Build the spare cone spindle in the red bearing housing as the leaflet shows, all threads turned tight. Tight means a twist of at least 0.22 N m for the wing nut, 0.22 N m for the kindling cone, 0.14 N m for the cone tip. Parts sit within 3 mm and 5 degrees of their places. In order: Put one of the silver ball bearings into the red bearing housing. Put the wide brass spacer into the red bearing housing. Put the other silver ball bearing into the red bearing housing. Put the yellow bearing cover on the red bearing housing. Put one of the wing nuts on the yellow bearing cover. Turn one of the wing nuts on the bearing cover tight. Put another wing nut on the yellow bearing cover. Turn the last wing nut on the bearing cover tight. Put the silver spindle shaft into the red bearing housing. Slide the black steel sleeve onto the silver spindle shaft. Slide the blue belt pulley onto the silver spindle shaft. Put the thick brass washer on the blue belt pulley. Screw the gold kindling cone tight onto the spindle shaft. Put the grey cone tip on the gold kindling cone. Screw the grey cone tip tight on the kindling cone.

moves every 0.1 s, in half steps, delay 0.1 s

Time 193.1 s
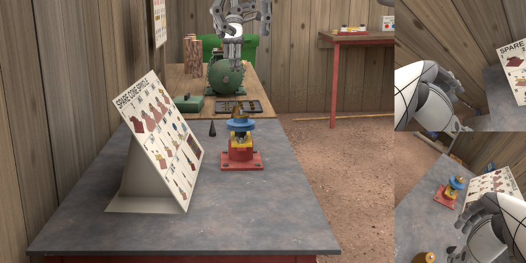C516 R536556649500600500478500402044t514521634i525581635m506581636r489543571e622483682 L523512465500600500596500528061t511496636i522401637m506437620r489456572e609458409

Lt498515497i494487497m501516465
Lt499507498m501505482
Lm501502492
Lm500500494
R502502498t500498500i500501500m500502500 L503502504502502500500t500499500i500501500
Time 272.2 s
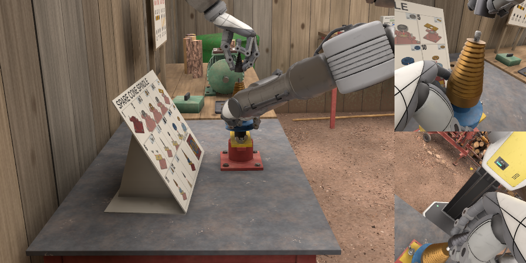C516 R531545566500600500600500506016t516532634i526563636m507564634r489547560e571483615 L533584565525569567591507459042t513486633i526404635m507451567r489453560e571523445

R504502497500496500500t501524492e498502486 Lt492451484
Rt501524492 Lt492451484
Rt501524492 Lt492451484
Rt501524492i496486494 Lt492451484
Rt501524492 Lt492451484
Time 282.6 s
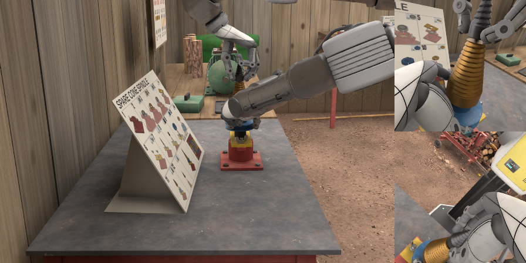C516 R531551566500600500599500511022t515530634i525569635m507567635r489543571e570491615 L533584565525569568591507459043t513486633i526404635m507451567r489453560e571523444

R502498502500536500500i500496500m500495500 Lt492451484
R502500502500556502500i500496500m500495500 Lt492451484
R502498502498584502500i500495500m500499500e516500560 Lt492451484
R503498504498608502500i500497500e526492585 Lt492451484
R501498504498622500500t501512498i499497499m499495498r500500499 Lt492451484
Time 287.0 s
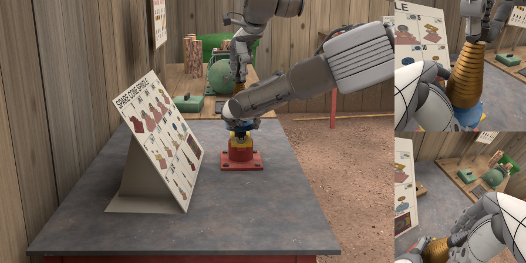C516 R531551566500600500476500597019t515530634i528566636m507564637r489547560e575466614 L533584565525569568591507459043t513487633i526404635m507451567r489453560e571523444

R502498502498406500500t500497500i499501499m500501499 Lt492451484
R502498502498388500500t499494500i499506499m500507499r500499503e529496591 Lt492451484
R504498501498384500500i499508499m500513499r500498506 Lt492451484
R504498501498384500500t500498500i498506499m500512498r500497507e541510605 Lt493451484
R503500504498384500500t500501500i499502500r500498507 Lt492451484
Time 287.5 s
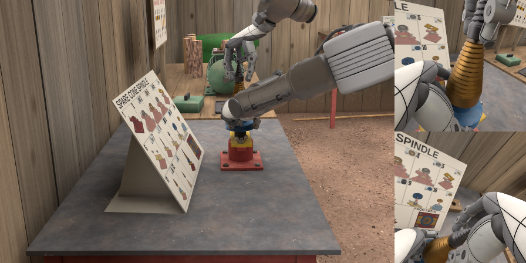C516 R531551566501600501415500552030t514525634i527572635m507571636r489545563e581465631 L533584565525569568591507459043t513486633i526404635m507451567r489453560e571523444

R501498504498384500500t500502500m500500501e551516599 Lt492451484
R501500504498384500500t500502500i500498500m500497501r500500503 Lt492451484
R503498504496384501500i500499500e541492552 Lt492451484
R502500502496388499500t500501500r500500501 Lt492451484
R500496500496410499500e511432468 Lt492451484
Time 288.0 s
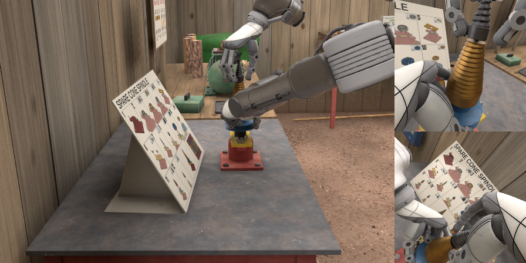C516 R532551566500600502411501454031t515527634i526574635m507575635r489543571e592467652 L533584565525569567591507459043t513486633i526404635m507451567r489453560e571523444

R496494501496438501500 Lt492451484
R494494501498454502500e495458458 Lt492451484
R498498500500458500500 Lt492451484
R504500499500456500500 Lt492451484
R504500501502444500500 Lt492451484
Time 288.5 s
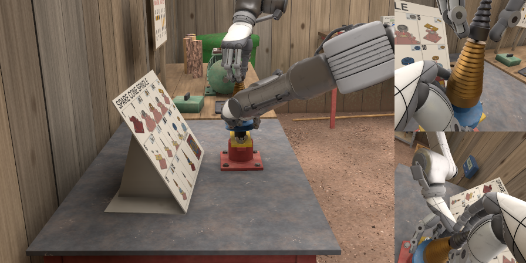C516 R531551566499600500452500412031t515527634i526574635m507574635r489543571e593456646 L533584565525569568591507459043t513486633i526404635m507451567r489453560e571523445

R502498502502424500500 Lt492451484
R504498499500408498500 Lt492451484
R504498497500396498500e445594462 Lt492451484
R504500499500388498500 Lt492451484
R504498497502382498500e436554405 Lt492451484
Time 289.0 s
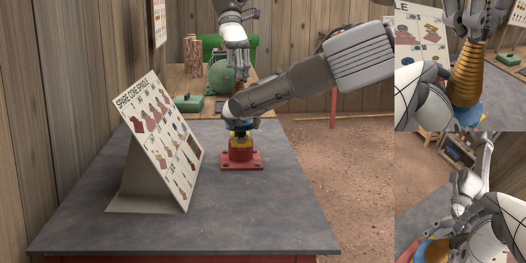C516 R531551567499600500518500402031t515527634i526574635m507574635r489543571e586480649 L533584565525569567591507459043t513486633i526404635m507451567r489453560e571523444

R504500497502382498500 Lt492451484
R502500498502382500500e448520383 Lt492451484
R504502499504382499500 Lt492451484
R502498502504384501500e466504392 Lt492451484
R502498502504394501500e479484406 Lt492451484
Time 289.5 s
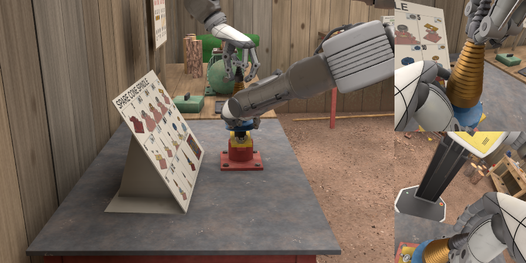C516 R531551566500600498593499464031t515527634i526574635m507574635r489543571e573489626 L533584565525569568591507459043t513486633i526404635m507451567r489453560e571523445

R502498502504432501500 Lt492451484
Lt492451484
Lt492451484
Lt492451484
R502498502502500500500 Lt492451484
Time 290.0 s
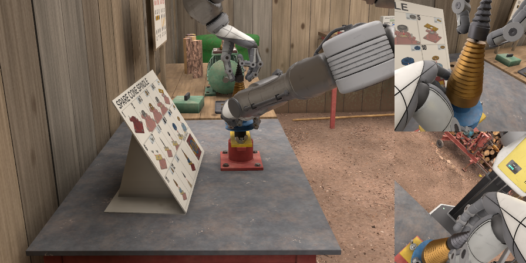C516 R531551566500600499599500514031t515527634i526574635m507574635r489543571e571486614 L533584565525569567591507459043t513486633i526404635m507451567r489453560e571523444

Lt492451484
Lt492451484
Re498520498 Lt492451484
Re496538503 Lt492451484
Rt500502500i500498500m500497500 Lt492451484
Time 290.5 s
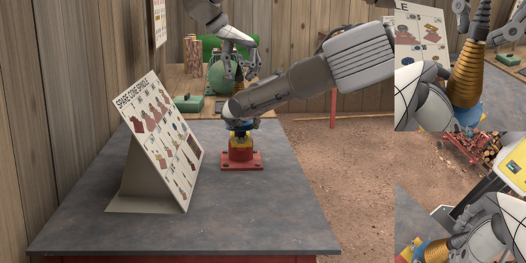C516 R531551566500600500599500514031t515527634i526574635m507574635r489543571e570489615 L533584565525569567591507459043t513486633i526404635m507451567r489453560e571523445

Rt501504500i500496500m500495500 Lt492451484
R502498502500502500500 Lt492451484
R502498502500504500500t500499500i500496500m500495500 Lt492451484
R502498502500508500500i500496500m500495500 Lt492451484
R504500501500512500500i500496500m500495500 Lt492451484
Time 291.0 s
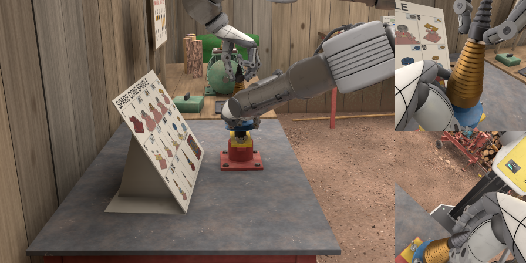C516 R531551566500600500599500513024t515529634i526570635m507569635r489543571e570490615 L533584565525569568591507459043t513486633i526404635m507451567r489453560e571523445

R504500501500524502500i500496500m500495500 Lt492451484
R502498502500540502500i500496500m500495500 Lt492451484
R502498502500564500500i500496500m500495500 Lt492451484
R502498502498594500500i500496500m500500499 Lt492451484
R500498502498614500500t500501500i500495500m500501499e531494590 Lt492451484
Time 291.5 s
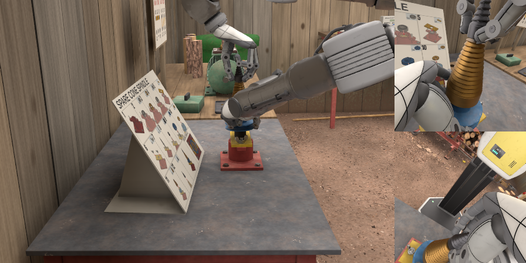C516 R531551566500600501599500484020t515527634i526564635m507562636r489543571e571491621 L533584565525569567591507459043t513486633i526404635m507451567r489453560e571523445

R501498504498622500500t501506499i499499499m500497498 Lt492451484
R502496502498624500500t501515497i499496498m500491497r500500498e551472603 Lt492451484
R502498502498626500500t502523494i498492496m499487495r500500497 Lt492451484
R502496502498620502500t502525492i498489496m499486494r500500497e560444579 Lt492451484
R504496501498608502500t502524492m499485493r500500497 Lt492451484
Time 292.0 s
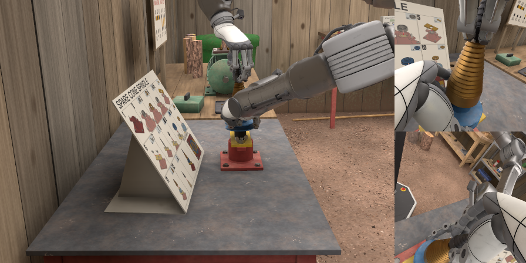C516 R531551566500600502535501406017t515529634i526562635m507563636r489543569e582485645 L533584565525569567591506459043t513486633i525404635m507451567r489453560e571523444

R502498502498600502500t502523492r500500497e542416523 Lt492451484
R502498500496586503500t502523493m499484493r500500497 Lt492451484
R504496499498570502500t502523493m498484493r500500497 Lt492451484
R506496501498560502500t502523493r500501497e514454490 Lt492451484
R508498501500560500500t502523492r500501497e507512515 Lt492451484
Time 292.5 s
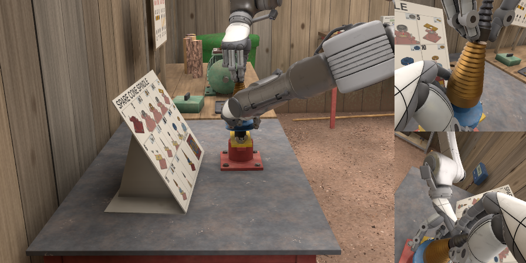C516 R531551566501600501456501410016t515530634i526561635m508563636r489543565e592465651 L533584565525569567591507459043t513486633i526404635m507451567r489453560e571523445

R508498501500570500500t502523492e497556529 Lt492451484
R504498501500586502500t502523493r500501498e487562518 Lt492451484
R504498499500600502500t501523493 Lt492451484
R504498497500612502500t501523493r500501499e461520460 Lt492451484
R504498497500620502500t501523493m499483492r500502499 Lt492451484
